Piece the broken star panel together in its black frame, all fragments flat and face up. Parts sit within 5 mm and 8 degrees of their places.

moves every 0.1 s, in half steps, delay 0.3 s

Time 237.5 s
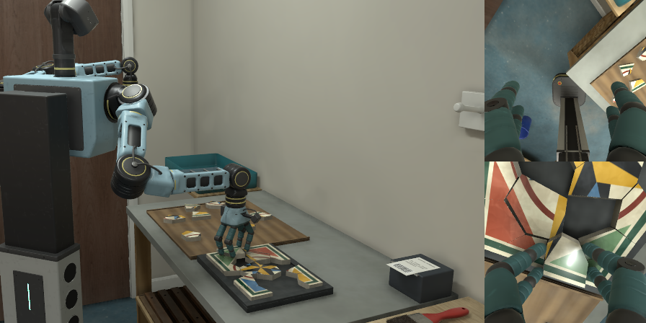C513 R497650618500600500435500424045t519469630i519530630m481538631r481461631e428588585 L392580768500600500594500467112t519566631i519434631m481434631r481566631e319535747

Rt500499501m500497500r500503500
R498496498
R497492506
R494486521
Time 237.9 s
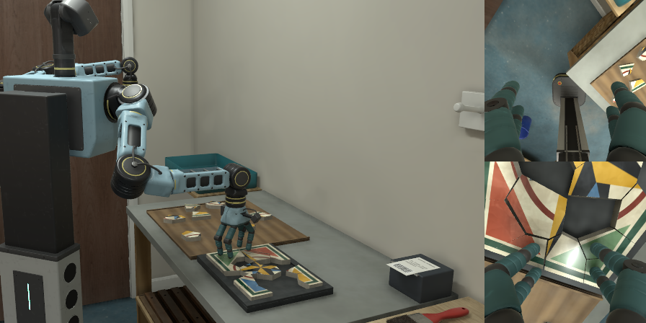C513 R497650618500600500435500424062t519461630i519539631m481541631r481459631e428588585 L392580768500600500594500467112t519566631i519434631m481434631r481566631e319535747

R488486550
R482488585500498500500e520522520
R476492618500496500500e534532532
R473494646502494500500e548540547
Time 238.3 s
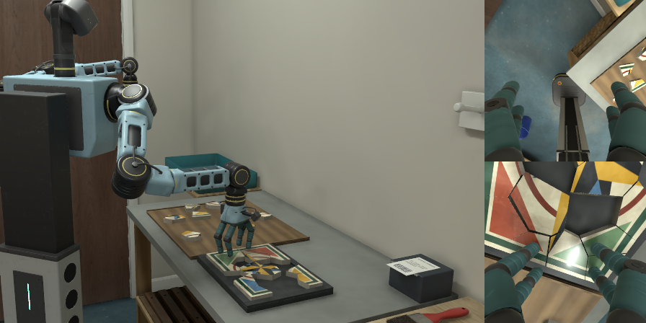C513 R497649620500600500435500424063t519460631i519539631m481540631r481460631e429588585 L392579768500600500594500467112t519566631i519434631m481434631r481566631e319535747

R471496661502494500500
R469496667502492500500e585524554
R467498667502492500500e611504555
R465498667502490502500e617500569
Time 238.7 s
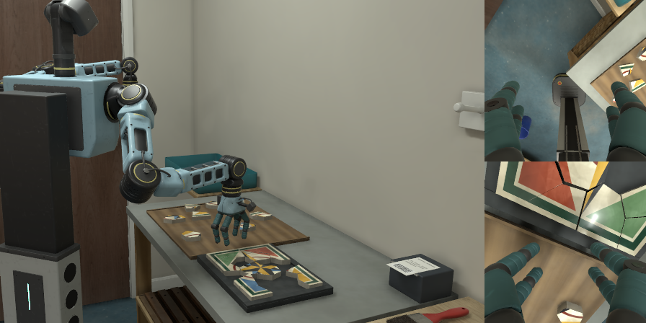C513 R493648640500600499437499423063t519460631i519539631m481540631r481460631e434593590 L392580768500600500594500467112t519566631i519434631m481434631r481566631e319535747

R465498667502490502500e619496587
R467498667502488502500e602506611
R467496667502488500500e591502626
R467496667502488500500e569508639
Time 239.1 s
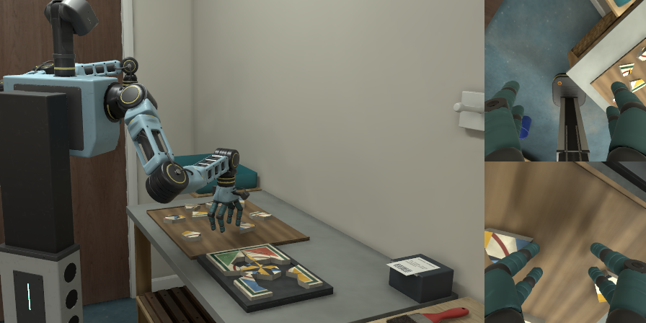C513 R489648669500600499441499419063t519460631i519539631m481540631r481460631e450595600 L392580768500600500594500467112t519566631i519434631m481434631r481566631e319535747

R467496667502490500500e548510649
R467498667504492502500e529506656
R466498669504492502500e511502662
R466496669504492502500e497490663
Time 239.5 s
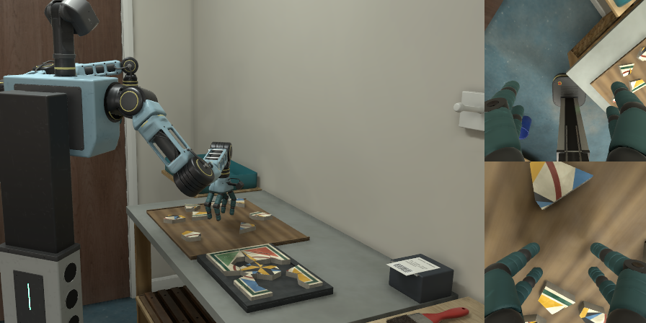C513 R484648697500600498446499416063t519460631i519539631m481540631r481460631e467596620 L392580768500600500594500467112t519566631i519434631m481434631r481566631e319535747

R469498665e481484661
R470500653504494500500e468478651
R475502626e461478628
R479502591
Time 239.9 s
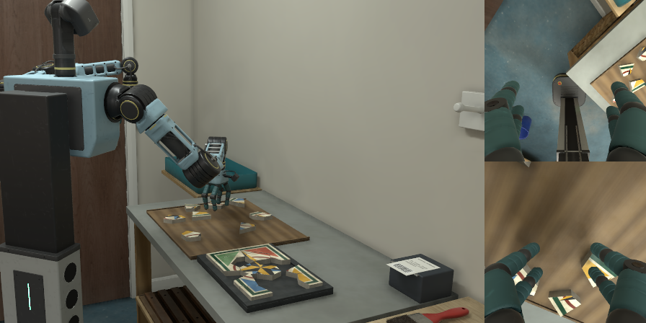C513 R479648726500600499450499413063t519460631i519539631m481540631r481460631e470597647 L392579768500600500594500467112t519566631i519434631m481434631r481566631e319535747

R484502554
R491502525502498500500
hold
hold
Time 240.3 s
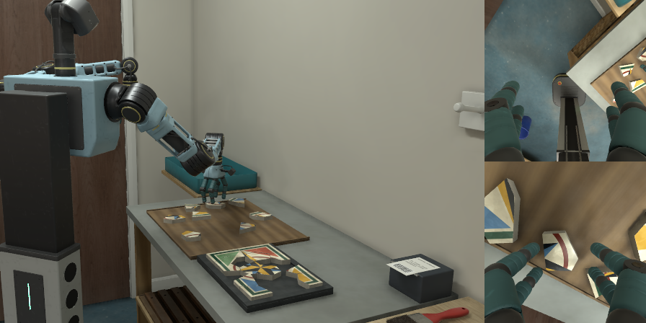C513 R475649746500600499452499412063t519460631i519539631m481540631r481460631e465593669 L392580769500600500594500467112t519566631i519434631m481434631r481566631e319535747

R498498498
hold
R498500498t500504500i500496501m500495500r500504500
R498512496t500503500i500494501r500505500
R498526496t500504500i500496501r500504500
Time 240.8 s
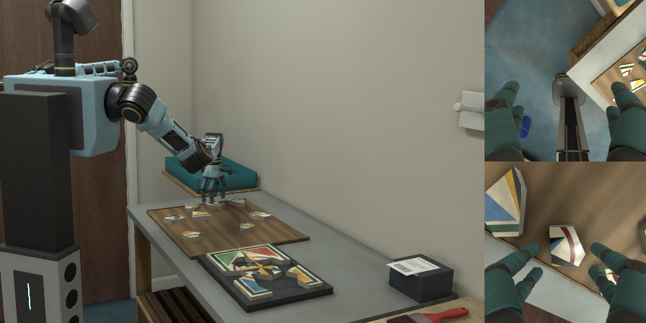C513 R475649748500600500452500412063t519460631i519539631m481540631r481460631e463592672 L392579768500600500594500467112t519566631i519434631m481434631r481566631e319535747

R498530496t500504499i500494499m500494499r500506499
R498524498t500500499i500499500m500499500r500501500
R498514498t499500500i500501500
Rt500499500
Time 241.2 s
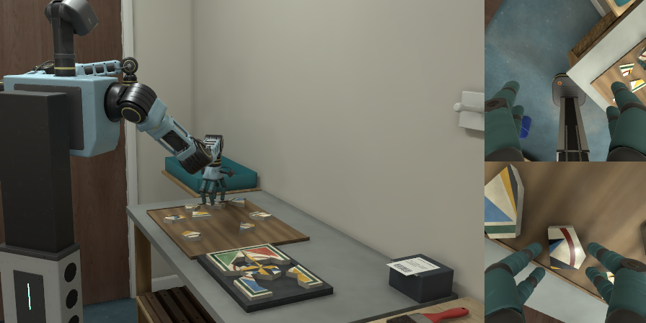C513 R475652748500600500452500412055t519464631i519535631m481536631r481464631e463593672 L392580768500600500594500467112t519566631i519434631m481434631r481566631e319535747

hold
hold
hold
hold
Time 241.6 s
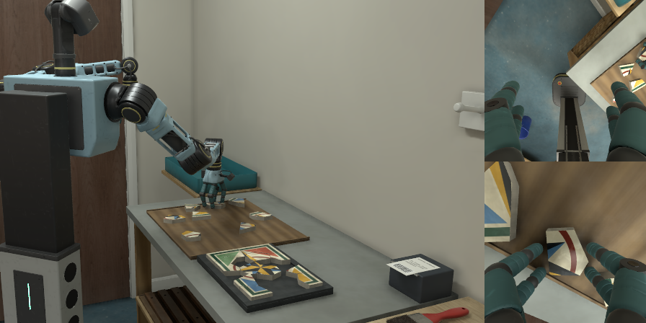C513 R475654748500600500452500412054t519464631i519535631m481535631r481465631e462593673 L392580768500600500594500467112t519566631i519434631m481434631r481566631e319535747

R498498496
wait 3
Rt500505500i500495500m500495500r500505500
hold
Rt500505500i500495500m500495500r500505500
Rt500505500i500495500m500495500r500505500
Rt500505500i500495500m500495500r500505500
